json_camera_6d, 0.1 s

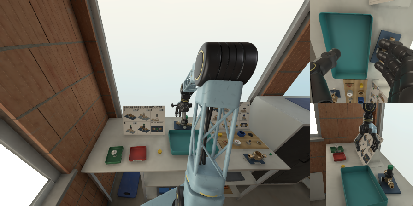R 227 132 893, -1 83 55, 1 -55 83, 82, tips 0 -60 176, 30 45 178, 0 45 178, -30 45 178. Camera 858, 0 -84 -55
{"arm": {"position": [0.227, 0.132, 0.893], "rotation": [-1.000, -0.010, 0.000, 0.006, -0.552, 0.834], "gripper": 0.082, "thumb": [0.000, -0.060, 0.176], "index": [0.030, 0.045, 0.178], "middle": [0.000, 0.045, 0.178], "ring": [-0.030, 0.045, 0.178]}}

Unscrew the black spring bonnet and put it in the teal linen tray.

{"arm": {"position": [0.245, 0.117, 0.892], "rotation": [-0.938, -0.196, 0.287, 0.348, -0.511, 0.786], "gripper": 0.067, "thumb": [0.000, -0.050, 0.176], "index": [0.030, 0.040, 0.178], "middle": [0.000, 0.040, 0.178], "ring": [-0.030, 0.040, 0.178]}}
